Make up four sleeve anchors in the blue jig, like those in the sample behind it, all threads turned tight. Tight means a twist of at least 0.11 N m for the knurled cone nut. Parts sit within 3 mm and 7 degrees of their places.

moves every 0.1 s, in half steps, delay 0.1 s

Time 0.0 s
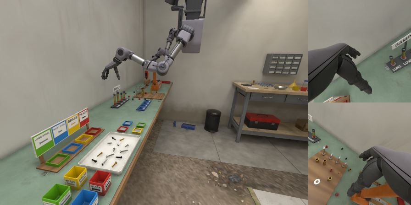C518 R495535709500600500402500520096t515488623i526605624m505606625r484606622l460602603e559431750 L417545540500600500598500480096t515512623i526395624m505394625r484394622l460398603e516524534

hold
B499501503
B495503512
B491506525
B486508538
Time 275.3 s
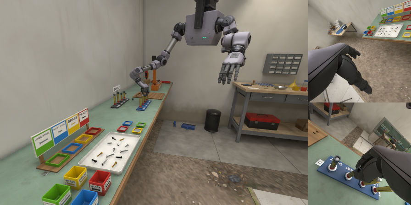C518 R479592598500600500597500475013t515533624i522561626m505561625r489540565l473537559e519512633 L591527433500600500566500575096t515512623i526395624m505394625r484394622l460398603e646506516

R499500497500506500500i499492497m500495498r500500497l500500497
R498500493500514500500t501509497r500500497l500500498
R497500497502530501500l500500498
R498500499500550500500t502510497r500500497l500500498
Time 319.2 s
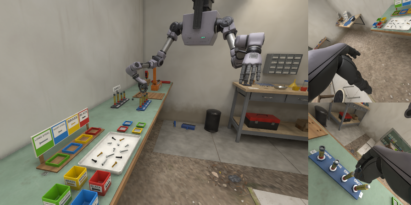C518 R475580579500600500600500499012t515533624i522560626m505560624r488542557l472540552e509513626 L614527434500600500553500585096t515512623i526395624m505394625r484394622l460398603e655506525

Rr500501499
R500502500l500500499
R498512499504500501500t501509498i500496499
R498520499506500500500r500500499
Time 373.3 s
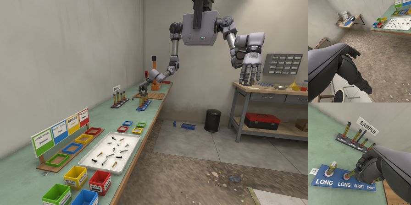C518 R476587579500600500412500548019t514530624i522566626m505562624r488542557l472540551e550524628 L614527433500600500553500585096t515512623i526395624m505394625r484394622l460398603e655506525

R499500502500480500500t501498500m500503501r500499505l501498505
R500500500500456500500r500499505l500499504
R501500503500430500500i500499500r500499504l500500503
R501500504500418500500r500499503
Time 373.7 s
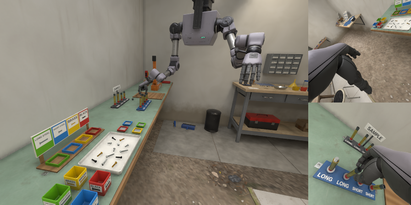C518 R476587579501600500403500523024t515527624i522567625m505566625r489541564l473537558e552524633 L614527433500600500553500585096t515512623i526395624m505394625r484394622l460398603e655506525

R499500502497422501500
R499500502497450501500
R500500500498482499500
hold
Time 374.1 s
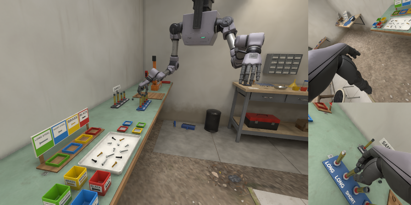C518 R476587580500600500402500478024t515527624i522566625m505566625r489540566l473538559e552524645 L614527434500600500553500585096t515512623i526395624m505394625r484394622l460398603e655506525

R500500500500500500500
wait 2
Rt500501500i500498500m500498500
R497500501t500505500i499495500m500495500
Rt500508500i499494500m500495500
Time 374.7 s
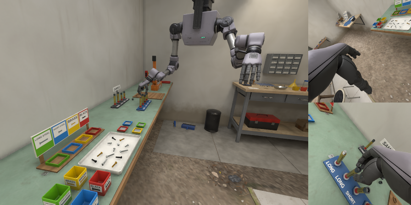C518 R476587579500600500402500478024t515527624i522566625m505566625r489540566l473538559e552524646 L614527434500600500553500585096t515512623i526395624m505394625r484394622l460398603e655506525

Rt500504500i499494500m500495500
Ri500499500m500495500
R500500500500502500500t501511496i499492497m500495497r500500499l500500499
R500500500500512500500t503525490i499486494m500490494r500500497l500500497
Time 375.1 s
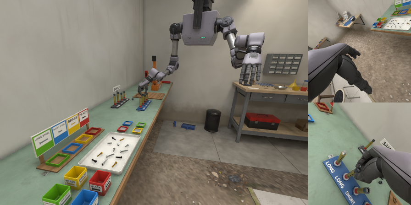C518 R475587579500600500402500478014t515531625i522561626m505559626r489540566l473538559e552524646 L614527434500600500553500585096t515512623i526395624m505394625r484394622l460398603e655506525

R501500498500524500500t503528488i499484494m500490494
R501500498500528500500t503522492i499486495m500493497r500500497l500500498
R501498498500528500500t505522492i499485495m500493497r500500497l500500498
R500498500500518500500l500500498
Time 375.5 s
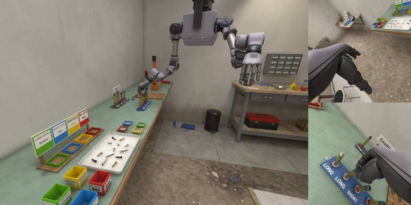C518 R475587579500600500400500492009t513535623i522561625m505557623r489540563l473538556e553524643 L614527433500600500553500585096t515512623i526395624m505394625r484394622l460398603e655506525

R500500500t506523490m500492496r500500497l500500498
Rt507525490i499484494m500491496l500501498
Rt508527488i499483493m500490495r500501497l500501498
R500500500500504500500l500501498
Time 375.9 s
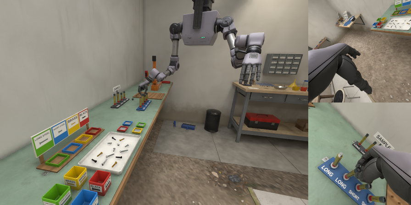C518 R475587579500600500400500500009t512535623i522561626m505557624r489540559l473538554e553524641 L614527434500600500553500585096t515512623i526395624m505394625r484394622l460398603e655506525

R500500500500518500500r500501498l500501498
R501500498502530501500t508526489m500491496r500501499
R501500498502522501500
R502498501500510500500t509525489i499484494r500501499l500501499
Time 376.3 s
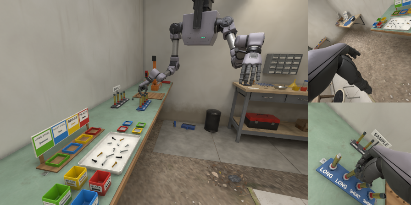C518 R475587579500600500401500511009t512535623i522560625m505557624r488542557l472539551e553524638 L614527434500600500553500585096t515512623i526395624m505394625r484394622l460398603e655506525

hold
Rt510524490i499485494m500491496r500501499
R500500500t509523490
R500500500501508498500t509523491
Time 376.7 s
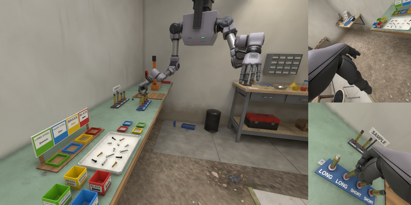C518 R476587579500600500401500515009t513534623i522560625m505558624r488543556l472540550e553524637 L614527434500600500553500585096t515512623i526395624m505394625r484394622l460398603e655506525

R500500500501514498500t506523491i499486495
R500500500500510500500t506524490i499485494
hold
hold
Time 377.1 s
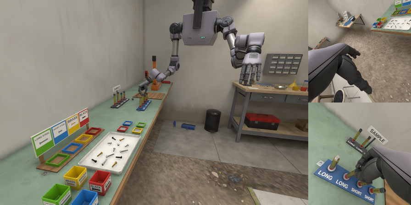C518 R476587579500600500402500521010t515534624i522560625m505558625r488543555l472540550e552524635 L614527433500600500553500585096t515512623i526395624m505394625r484394622l460398603e655506525

Rt505519493i499489496m500493497
Rt502507498i500496499m500497499
Rt500499500i500501500m500501500
hold
Rt501500500i500501500
Rt501500500m500501500
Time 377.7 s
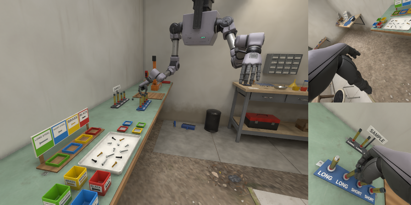C518 R476587579500600500402500522014t514532624i522562625m505560625r488543555l472540550e552524635 L614527434500600500553500585096t515512623i526395624m505394625r484394622l460398603e655506525

Rt501499500i500501500
Rm500501500
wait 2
R500500500500492500500t500499500i500501500m500502500
R500500500500484500500t500497500i500503500m500504500r500499503l500499503
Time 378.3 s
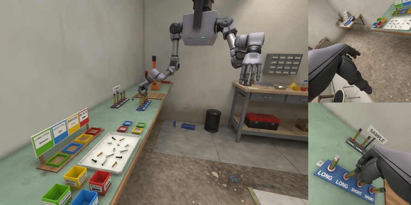C518 R476587579500600500402500522016t515531624i522563626m505561625r488543555l472540550e552524635 L614527434500600500553500585096t515512623i526395624m505394625r484394622l460398603e655506525

R499500502500484500500t500497500i500503500m500504500r500499505l500499504
R499500502500484500500m500503500r500499505l500499505
R498500499500480500500r500499505l500499505
R500500500500476500500r500499505l500499504
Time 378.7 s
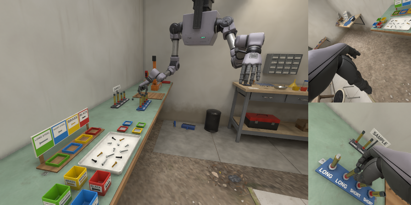C518 R476587579500600500401500510022t515528624i522566626m505565625r488542560l473539554e553524638 L614527434500600500553500585096t515512623i526395624m505394625r484394622l460398603e655506525

R500500500500484500500r500499504l500499503
R500500500r500499503l500499502
hold
hold
